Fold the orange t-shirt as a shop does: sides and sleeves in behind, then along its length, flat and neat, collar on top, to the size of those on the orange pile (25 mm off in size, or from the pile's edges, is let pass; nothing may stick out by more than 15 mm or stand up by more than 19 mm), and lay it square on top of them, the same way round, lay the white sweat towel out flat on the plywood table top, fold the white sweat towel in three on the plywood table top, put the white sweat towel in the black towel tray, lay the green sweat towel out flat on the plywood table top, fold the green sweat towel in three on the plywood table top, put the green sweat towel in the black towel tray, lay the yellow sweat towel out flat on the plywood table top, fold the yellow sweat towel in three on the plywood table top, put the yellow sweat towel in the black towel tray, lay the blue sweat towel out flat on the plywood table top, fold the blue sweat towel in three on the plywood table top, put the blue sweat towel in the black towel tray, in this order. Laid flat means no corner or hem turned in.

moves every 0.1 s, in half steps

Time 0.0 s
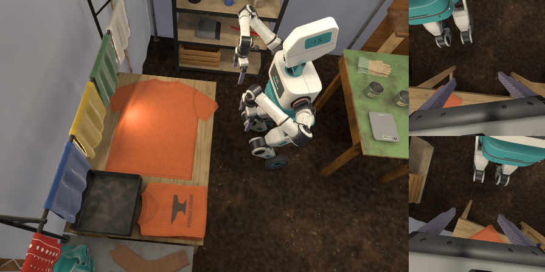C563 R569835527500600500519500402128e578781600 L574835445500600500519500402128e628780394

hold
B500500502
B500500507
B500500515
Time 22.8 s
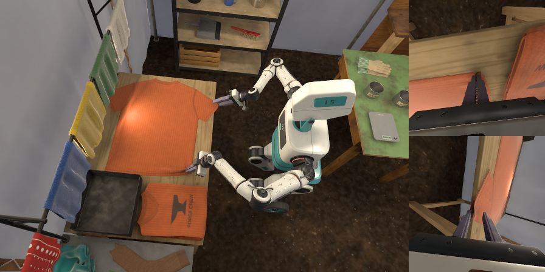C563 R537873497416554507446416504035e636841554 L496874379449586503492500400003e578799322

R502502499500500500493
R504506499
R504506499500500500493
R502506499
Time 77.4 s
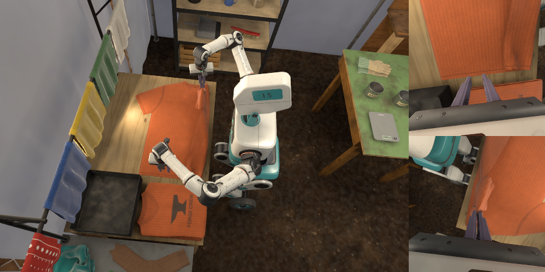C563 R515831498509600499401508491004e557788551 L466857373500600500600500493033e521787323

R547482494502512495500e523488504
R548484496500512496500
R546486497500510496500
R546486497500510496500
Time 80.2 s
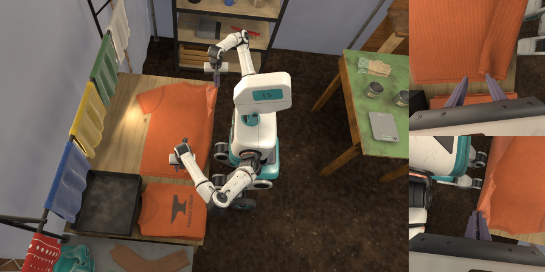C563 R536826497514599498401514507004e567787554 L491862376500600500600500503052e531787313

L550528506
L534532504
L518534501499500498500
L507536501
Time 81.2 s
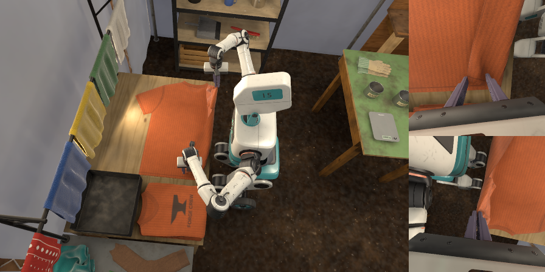C563 R536826497514599498401514507004e567787554 L499874377500600500600500503052e531791311

L498500501500500500490
L500500500500500500490
hold
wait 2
L498500501500500500494
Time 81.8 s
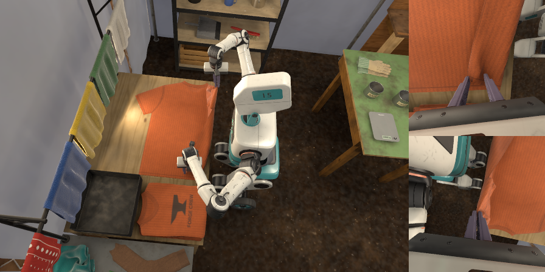C563 R536826497514599498401514507004e567787554 L499874377500600500600500503042e531791311

hold
hold
hold
hold
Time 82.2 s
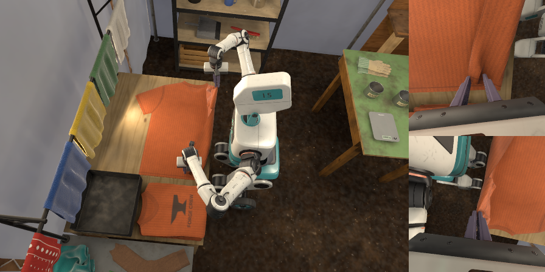C563 R536826497514599498401514507004e567787554 L499874378500600500600500503036e531790311

hold
L500500500500500500492
hold
hold
hold
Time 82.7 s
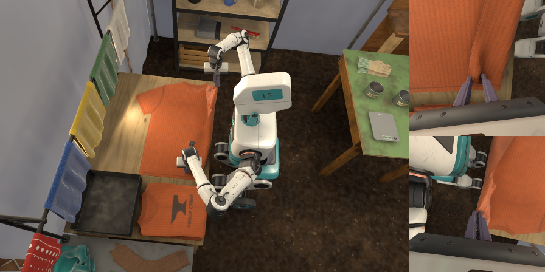C563 R536826497514599498401514507004e567787554 L499874378500600500600500503028e531790311

L500502500500500500493
hold
hold
hold
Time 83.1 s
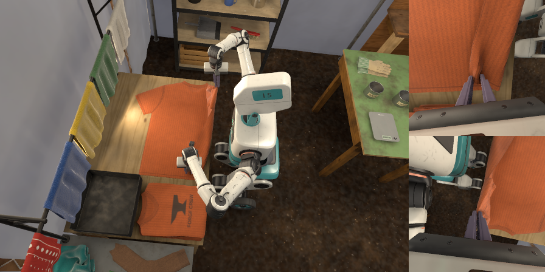C563 R536826497514599498401514507004e567787554 L499874378500600500600500503021e531791311

L500500500500500500493
hold
hold
hold
L500500500501500502494
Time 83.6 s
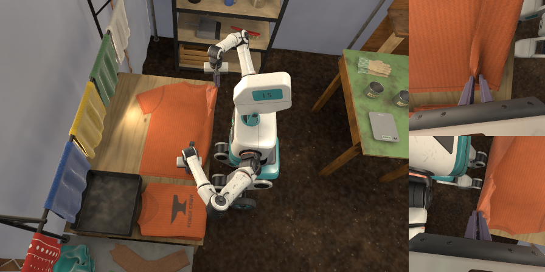C563 R536826497514599498401514507004e567787554 L499874378500600500600500503007e531791311

hold
L500500500500500500500
hold
L500500500500500500495
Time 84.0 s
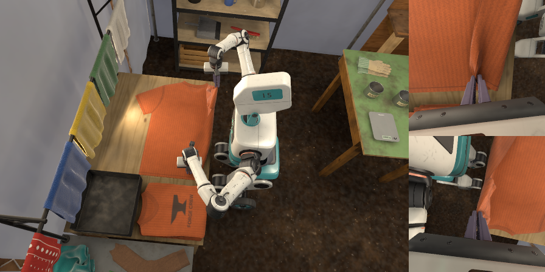C563 R536826497514599498401514507004e567787554 L499874378500600500600500503004e531791311

hold
hold
hold
hold
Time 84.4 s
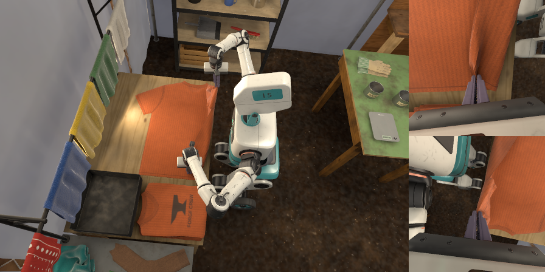C563 R536826497514599498401514507004e567787554 L499874378500600500600500503003e531791311

hold
hold
R498502501501500502500 L507490495499502496500
R494502502501500504500 L513480488500502494500
R493504503501500508500 L517476484499504492500
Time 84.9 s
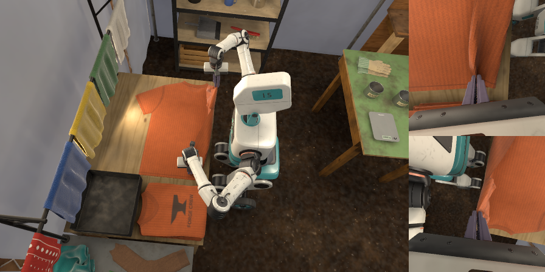C563 R535826497512599499401512507004e567787554 L501871376503600500600497502003e532791310

R488504503501500508500 L520476485499504492500e516492491
R484504504501500508500 L524476486499504492500
R480506504502498510500 L529478482500506489500
R474506504502494514500e508500503 L539482478499506487500
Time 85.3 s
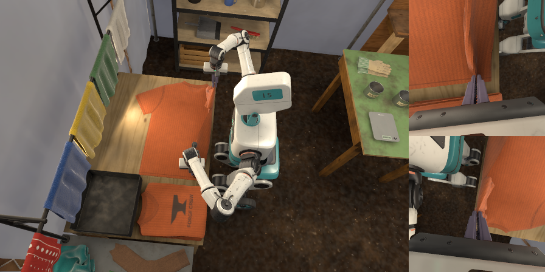C563 R531827498504600500400504506004e568788555 L506866372509600500600491498003e536790308

R468506506500492517500 L545484478499506487500
R462506507500490517500 L542488481500506489500
R455508505501488519500 L533492485500506489500
R448512506499486518500 L515496490499504492500
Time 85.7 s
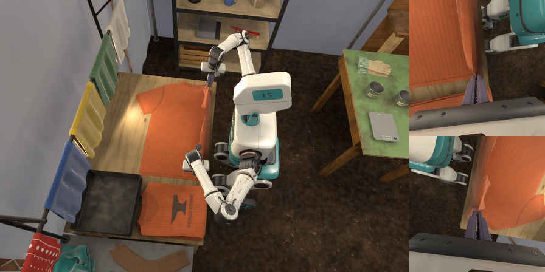C563 R522829499491600500400491498004e568790556 L514864368517599499598483494003e540792304

R448516506499486518500 L503500497
R448520506499486518500 L497504499
R448524504499486518500 L496504500
R448528506498486516500 L496504500
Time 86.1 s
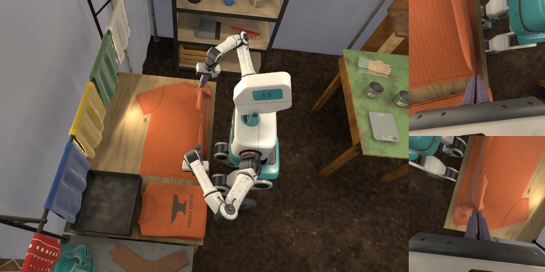C563 R511834500479598497403479487004e568794558 L514864368518598499598482494003e539793304

R450530505498484516500 L496504500
R454532503497484519500e515524511 L496504500
R458534504497486519500 L494504500
R461536505496484517500 L494504500
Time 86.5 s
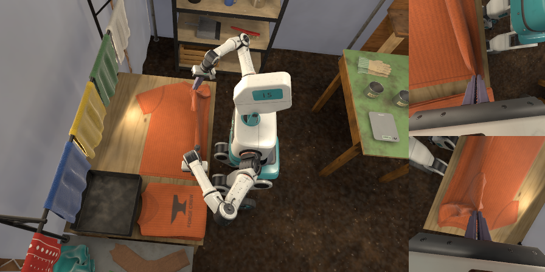C563 R501841501467594492409466477004e570799560 L513865368518598499598482494003e539793304

R465538503496484517500 L496504500
R469538504495486515500 L496504501
R473538502496488512500 L496506501499500503500
R475540503496490510500 L496506500500500504500
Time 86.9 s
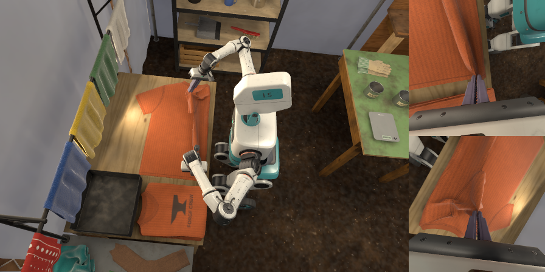C563 R495850501459590485415457469004e574807562 L512866368516599498598484494003e538793305

R479540502496492510500 L497506499
R484536502497492510500 L498504501501502502500
R486536503497492508500 L498506501501502504500
R488534503498492505500 L497506499500500506500
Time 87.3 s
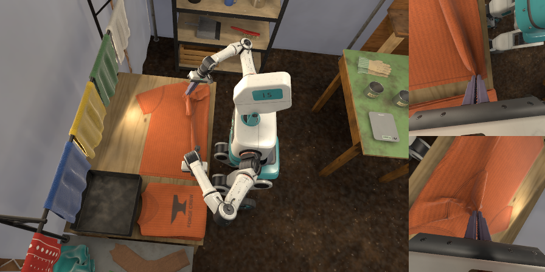C563 R491857502455587481420451465004e577812564 L511867368514599499599486493003e539794304

R492532501499494503500 L497506499500500506500
R494530500500496500500 L496504501500500506500
R494526500500496500500 L498504501500500506500
R496514500
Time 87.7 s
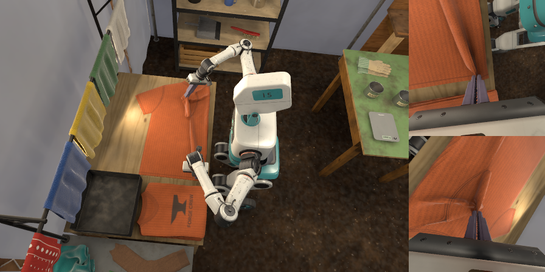C563 R489864502455587478422450462004e578814564 L511869368509600499599491493003e540794303

R500504500 L500502500
hold
hold
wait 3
R504488499501502497500 L502498499499500498500
